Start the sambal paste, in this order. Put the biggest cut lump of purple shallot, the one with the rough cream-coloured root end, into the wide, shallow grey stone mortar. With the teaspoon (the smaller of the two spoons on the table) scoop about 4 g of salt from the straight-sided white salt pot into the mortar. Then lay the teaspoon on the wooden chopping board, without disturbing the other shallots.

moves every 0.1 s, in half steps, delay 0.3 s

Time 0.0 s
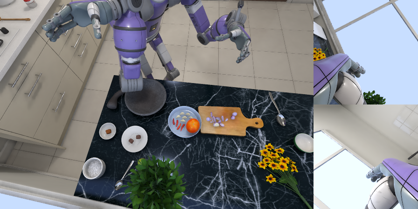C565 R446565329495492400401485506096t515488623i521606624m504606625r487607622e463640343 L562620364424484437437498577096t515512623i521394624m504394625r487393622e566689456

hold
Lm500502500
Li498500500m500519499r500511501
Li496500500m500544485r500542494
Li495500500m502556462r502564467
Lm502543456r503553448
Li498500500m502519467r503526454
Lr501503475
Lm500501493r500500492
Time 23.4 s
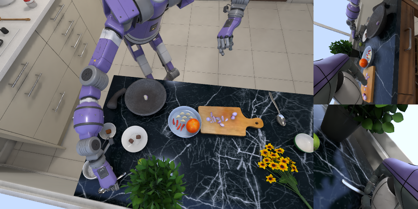C565 R439694245498597474554479418000t517535606i519555608m506543574r490540566e421642348 L575654391528583452579509561025t515481625i515426626m506456574r490460566e604624497

Rt501503498i501496497m500500497r500500497
Rt501504498
Rm500500497r500500497
Rm500500497r500500497
R500502500m500500497
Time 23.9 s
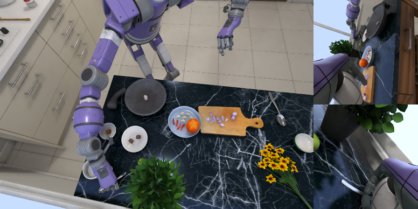C565 R439694245498597474553479418000t518536606i519553607m507544573r490540564e421642348 L575654391528583452579509561025t515481625i515426626m506456574r490460566e604624497

Rm500500497r500501498
hold
hold
R500500500
R500498500
R500492500
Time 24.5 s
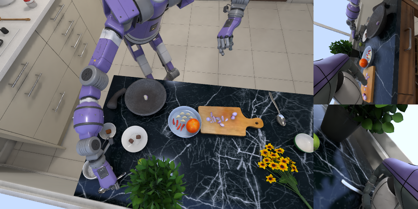C565 R439694245498597474553479418000t518537605i520552607m507544568r490541561e421642348 L575654391528583452579509561025t515481625i515426626m506456574r490460566e604624497

R500486500
R500478500
R498472500
R500462500
R500456500
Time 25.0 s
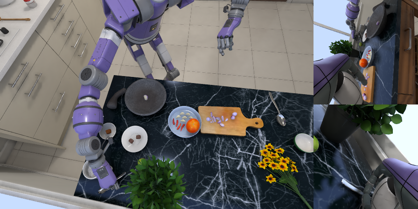C565 R440693245498597474554479418000t518537605i520552607m507544568r490541560e420641349 L575654391528583452579509561025t515481625i515426626m506456574r490460566e604624497

R498452500501504496500
R495454503502510491500
R493456506503516487500
R491460506502520483500
R489466507503524479500
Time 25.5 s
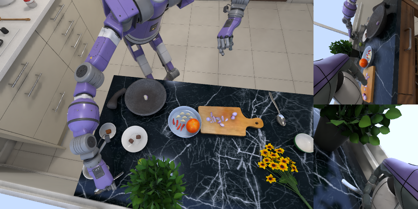C565 R439683245499597474552479417000t518537605i520552607m507544568r490541560e417637349 L575654391527583452579509561025t515481625i515426626m506456574r490460566e604624497

R487472507503528477500
R486478509503528477500e467484518
R486482509505528476500e471482517
R488486509505530476500
R488492509505530476500
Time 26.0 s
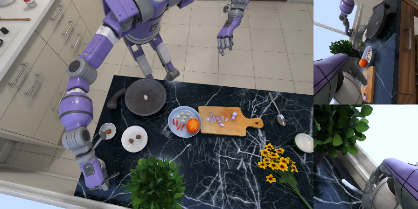C565 R437673247510597476531474409000t518537605i520552607m507544568r490541560e410634352 L575654391527583452579509561025t515481625i515426626m506456574r490460566e604624497

R488496509503528477500
R488498509503528477500
R486500509505530476500
R488500509505530476500
R488500511505528476500
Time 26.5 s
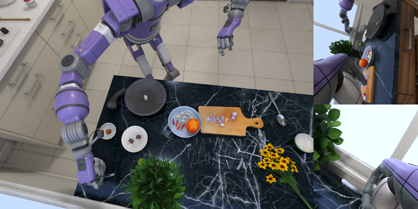C565 R434669249524594475500474403000t518537605i520552607m507544568r490541560e403630357 L575654391527583452579509561025t515481625i515426626m506456574r490460566e604624497

R488502511503526479500
R490502509502524481500
R493502506503520485500
R495500503504512489500
R497500503503508493500
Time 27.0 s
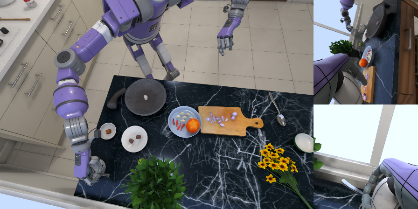C565 R431669252536588470470480407000t518537605i520552607m507544568r490541560e398629361 L575654391527583452579509561025t515481625i515426626m506456574r490460566e604624497

hold
R500500500
hold
hold
R500502500502502502500
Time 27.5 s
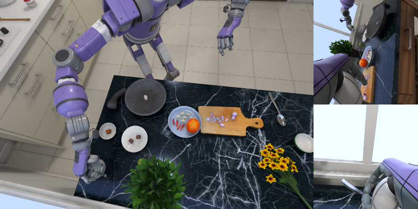C565 R430669252540585467458485410000t518537605i520552607m507544568r490541560e397628362 L575654391528583452579509561025t515481625i515426626m506456574r490460566e604624497

R498508500505502505500
R498514498510504510500
R498520498513506513500
R498526498515506513500
R498528498513504511500
R500526498508502506500
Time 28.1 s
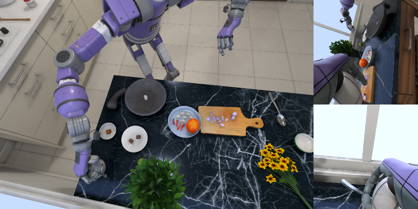C565 R430671252537588470457488411000t518537605i520552607m507544568r490541560e398629360 L575654391528583452579509561025t515481625i515426626m506456574r490460566e604624497

R500526500503500505500
R500524500
R500520500
R500514500
R500508500
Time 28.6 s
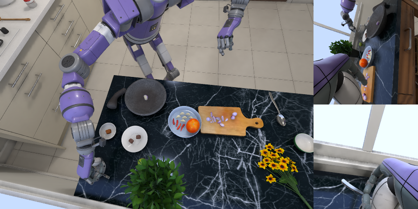C565 R429678252528593478455492411000t518537605i520552607m507544568r490541560e403632357 L575654391528583452579509561025t515481625i515426626m506456574r490460566e604624497

R500504500500502502500
R500502500
R500500500500500500500
hold
hold
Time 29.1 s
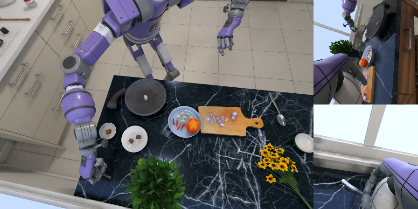C565 R429682252527594478455492411000t518537605i520552607m507544568r490541560e403633357 L575654391528583452579509561025t515481625i515426626m506456574r490460566e604624497

hold
Rt501502500i500497499
Rt500501500i500499500
Rt500499500i500501500
Rt500498500i500502500
Rt500497500i500503500
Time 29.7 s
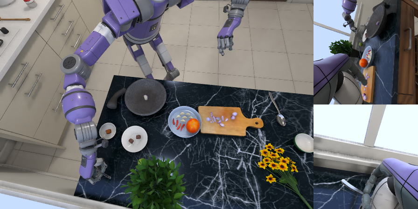C565 R429682252527594478455492411000t518537605i520552607m507544568r490541560e403633357 L575654391528583452579509561025t515481625i515426626m506456574r490460566e604624497

Rt500497500i500503500
Rt500494502i499509500m500500502r500500502
Rt500494501i499509500m500500504r500499504
Rt500497500i499508500m500500505r500499504
Ri499504500m500500504r500500503
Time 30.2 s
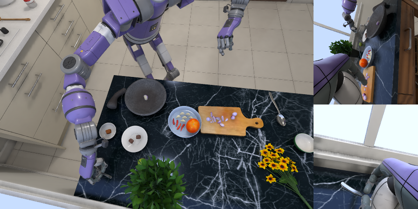C565 R429682252527594478455492411000t518534606i520555608m507544568r490541560e403633357 L575654391528583452579509561025t515481625i515426626m506456574r490460566e604624497

Ri499501500m500500503r500500502
hold
Rt500499500r500500501
R500498500
R500496500
R500488500502500500500
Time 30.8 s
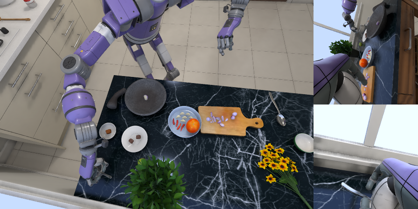C565 R429681252527594478455492411009t518530606i518564608m507543574r490540565e403633357 L575654391528583452579509561025t515481625i515426626m506456574r490460566e604624497

R498480500504500499500
R496470499509500496500
R494464499515500494500
R492466500519500492500
R490470500521500491500
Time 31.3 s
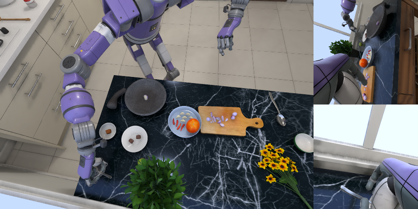C565 R429678253528594480455494411010t518529606i518564608m507543574r490540566e403632357 L575654391528583452579509561025t515481625i515426626m506456574r490460566e604624497

R492478500517500494500
R496488501511500495500
R498494500506500499500
R498496500502500500500
hold
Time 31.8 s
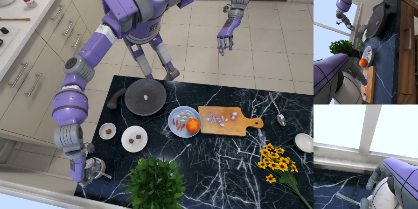C565 R427671253534594494455511411010t518529606i518564608m507543574r490540566e409631352 L575654391528583452579509561025t515481625i515426626m506456574r490460566e604624497

hold
hold
hold
hold
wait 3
Rt500499503i499503504m499500502
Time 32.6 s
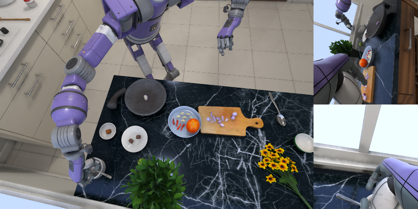C565 R427670253535594496455513412010t518529606i518564608m507543574r490540566e410630352 L575654391528583452579509561025t515481625i515426626m506456574r490460566e604624497

Rt500490512i499514514m499503518
Rt501474518i502528517m498519539
Rt499468515i506535511m499551547
Rt498471506i507526503m501555534
Rt497483499m502541513
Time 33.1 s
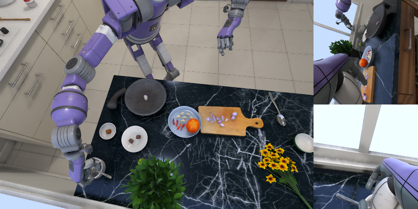C565 R427670253535594496455513412019t518524613i516573618m506543584r490540566e410630352 L575654391528583452579509561025t515481625i515426626m506456574r490460566e604624497

Rt498491498i502504499m502522500
Rt499495499
hold
Rt500505501i500496501m500498500
R500498502501496504500t500513501i500489501m500491500
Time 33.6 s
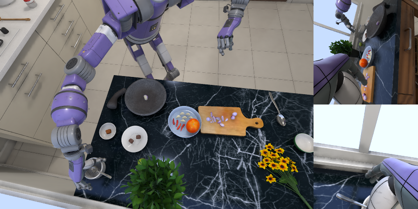C565 R427670253535594496455513412096t515489623i524605624m506603625r490540566e410630352 L575654391528583452579509561025t515481625i515426626m506456574r490460566e604624497

R503496503500490508500t500513501i500484501m500487500
R506490507500480516500t500513500i500487500m500487500
R507486513500470525500t500513500i500488500m500487500
R508482517499462533500t500513500i500488500m500488500
R508478519499458539500t500514500i500488500m500488500
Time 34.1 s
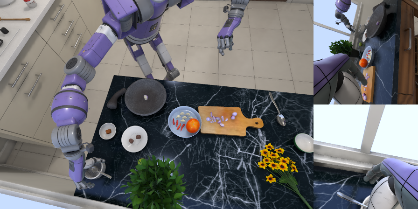C565 R427670254531595497459511409079t515500624i524592625m507596625r490540566e410630352 L575654391528583452579509561025t515481625i515426626m506456574r490460566e604624497

R509478521497454542500t500512500i500488500m500488500
R511480522499452541500t500510500i500488500m500488500
R511480522499452541500t500509500i500488500m500488500e487486507
R511484520499454539500t500509500i500495500m500489500
R512490518499452541500t500505500i500495500m500496500
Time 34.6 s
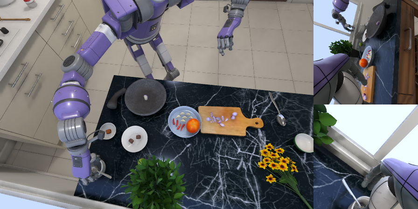C565 R428665259497600502494501400041t515519624i524574625m506577625r490540566e408628353 L575654391528583452579509561025t515481625i515426626m506456574r490460566e604624497

R511498514501454541500t500503500m500495500
R512504508499454541500i500499500m500499500
R512510506499454539500t500505498i500497499m500497499r500500499
R512512506499452541500t500502500i500499500m500499500r500500501
R512512506499452541500t500503500i500498500m500499500r500499500
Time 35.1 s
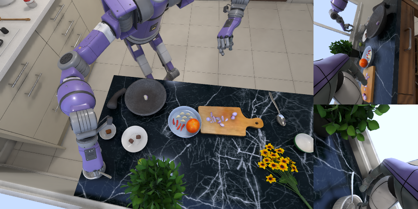C565 R429662263465593493532505405022t515528624i524564626m506566625r490540566e406626354 L575654391528583452579509561025t515481625i515426626m506456574r490460566e604624497

R512514506499454539500t500505499i499497499m500497499r500500498
R512514506499454539500t500499500i500501500m500500501r501500500
R510514506499454541500t500498500r500500501
R510516506499452541500m500501501
R509520504499452541500
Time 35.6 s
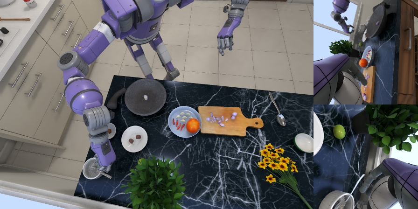C565 R432664263439572468566525429013t515533624i523561625m506562624r490540565e404627355 L575654391527583452579509561025t515481625i515426626m506456574r490460566e604624497

R510520500499452541500
R510522498499454541500
R510522498499454541500
R509522496499454541500
R509522494497452540500
